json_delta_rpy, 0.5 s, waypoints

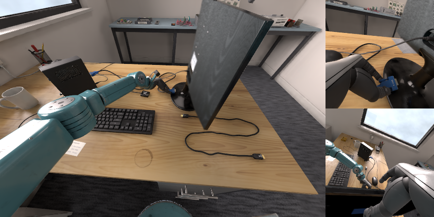R 615 -239 422, -20 17 -97, 64 77 1, 49, tips 15 3 124, 16 91 125, 6 44 74. L 717 -95 24, -18 -74 -65, -98 8 18, 8, tips 18 -29 125, 16 -58 126, 7 -45 62. Base. Camera 222 -8 441, 65 -7 -75, -10 -99 0

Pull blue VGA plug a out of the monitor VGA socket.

{"right": {"position": {"x": 0.3, "y": 0.0, "z": -0.4}, "grip": 0.52, "thumb": {"thumb_x": 0.1, "thumb_y": -0.1, "thumb_z": 0.0}, "index": {"index_x": 0.0, "index_y": 0.1, "index_z": 0.0}, "middle": {"middle_x": 0.0, "middle_y": 0.2, "middle_z": 0.8}}, "left": {"position": {"x": 0.0, "y": 0.0, "z": -0.9}, "rotation": {"roll": 0.1, "pitch": 0.0, "yaw": 0.0}, "grip": 0.13, "thumb": {"thumb_x": 0.2, "thumb_y": 3.4, "thumb_z": -0.6}, "index": {"index_x": -0.4, "index_y": -3.3, "index_z": -0.5}, "middle": {"middle_x": 0.0, "middle_y": 0.0, "middle_z": 0.1}}}
